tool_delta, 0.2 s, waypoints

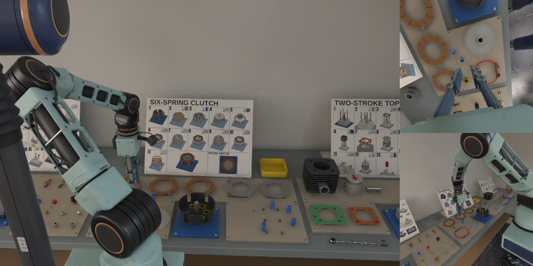R -230 716 1025, 0 100 0, -5 0 -100, 27. Base. Camera 824, -1 47 88, 100 2 0

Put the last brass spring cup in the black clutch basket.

R445485511500499500500
